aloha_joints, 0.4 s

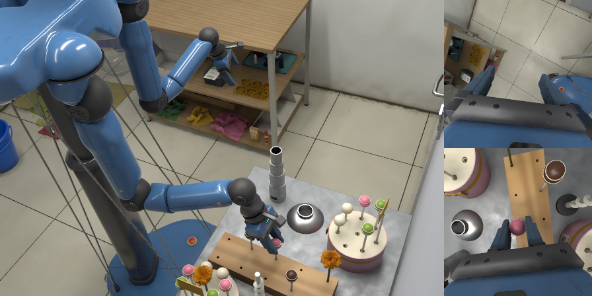R joints 5 -2 108 -7 -83 -163, 499 -282 129, 37 -16 -92, -39 -92 0, 32. L joints 53 -8 121 6 -91 121, 323 499 163, 30 23 -93, -8 -96 -27, 94. Torso joints 803. Base. Camera 537 -994 1290, -14 68 -72, 99 9 -11
[0.925, -0.148, 2.110, 0.103, -1.586, 2.112, 1.00, 0.091, -0.040, 1.886, -0.127, -1.451, -2.838, 0.34, 0.803, 0.000, 0.000, 0.000]

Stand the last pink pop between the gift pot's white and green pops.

[0.926, -0.148, 2.109, 0.103, -1.586, 2.112, 1.00, 0.091, -0.034, 1.914, -0.127, -1.484, -2.842, 0.30, 0.803, 0.000, 0.000, 0.000]
